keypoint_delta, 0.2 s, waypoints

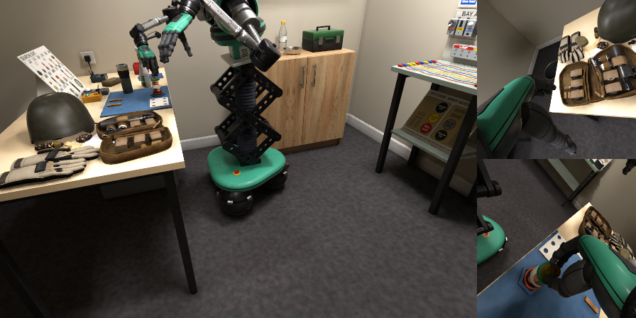R -460 328 1483, 0 100 -1, 54 0 -84, 19, tips 16 31 124, 23 64 125, 6 66 125, -10 43 56, -22 42 51. L -229 175 1039, 0 100 -1, 69 1 73, 96, tips 15 12 123, 21 -106 124, 4 -106 125, -12 -107 122, -28 -104 102. Base. Camera 1207, -3 51 86, 100 5 0

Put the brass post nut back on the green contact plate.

R500509500508500487491500513t500506499i500498499m500495498r500500500l500500500 L500500500 B500500500
